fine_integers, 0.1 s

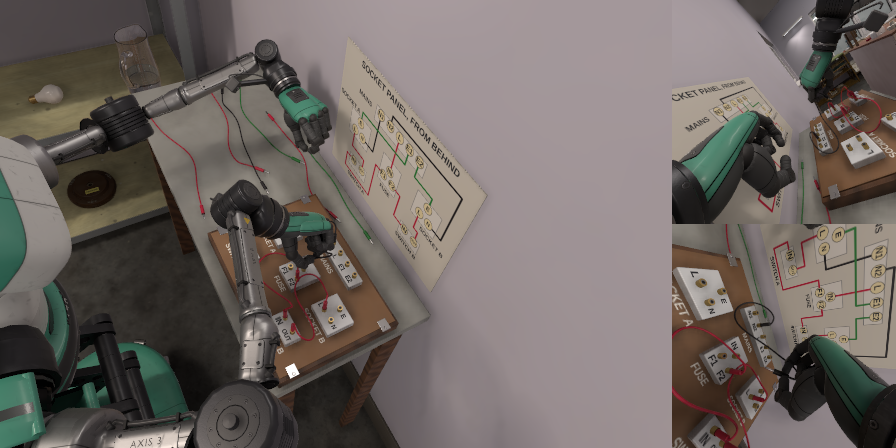R 566 -92 138, 15 -53 -84, 95 32 -3, 0, tips 17 37 105, 19 55 107, 7 44 63, -10 43 56, -22 42 51. L 665 134 164, 5 -56 -83, -8 83 -56, 6, tips 17 -32 107, 18 -62 108, 6 -43 74, -10 -40 66, -22 -39 60. Base. Camera 313 -462 900, 35 46 -82, 87 -48 10
56559,-9197,13756,15386,21583,-4944,0,1738,3690,10510,1885,5454,10706,671,4423,6280,-1024,4260,5581,-2187,4186,5067,66465,13400,16440,-1502,29765,-9072,571,1734,-3189,10655,1824,-6179,10760,622,-4341,7439,-995,-4013,6638,-2173,-3916,5994,0,0,0

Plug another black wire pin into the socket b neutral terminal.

56570,-14743,13604,15553,20351,-5681,0,1785,4185,10286,1934,4993,10558,671,4431,6282,-1047,4288,5575,-2115,4104,5112,66700,12705,16504,-1242,29731,-9297,574,1737,-3180,10658,1821,-6186,10755,677,-4352,7423,-979,-4011,6690,-2154,-3918,6012,-2,-3,-1
